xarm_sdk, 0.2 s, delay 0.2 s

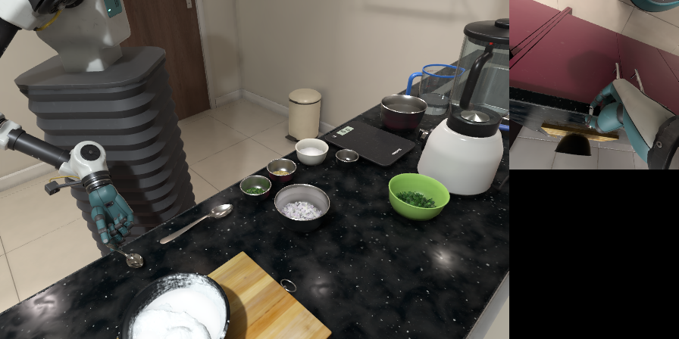R 119 -436 -2, 45 -89 -5, 16 14 -98, 8, tips 15 31 124, 16 63 125, 6 44 74, -10 40 66, -21 39 59. Camera 504 -908 544, -9 81 -58, 100 7 -5
arm.set_servo_cartesian([118.7, -435.9, -1.9, -93.1, 12.0, -153.6])
arm.set_gripper_position(67)
arm.move_thumb(15.2, 30.5, 124.3)
arm.move_index(15.5, 62.6, 125.4)
arm.move_middle(5.9, 43.6, 74.1)
arm.move_ring(-9.9, 40.3, 65.8)
arm.move_little(-20.7, 38.9, 59.2)

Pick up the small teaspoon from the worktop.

arm.set_servo_cartesian([119.2, -435.5, -2.3, -93.1, 12.0, -153.6])
arm.set_gripper_position(0)
arm.move_thumb(15.3, 38.4, 124.4)
arm.move_index(16.7, 53.7, 125.6)
arm.move_middle(5.8, 43.5, 74.1)
arm.move_ring(-9.9, 40.3, 65.4)
arm.move_little(-21.1, 38.7, 59.2)
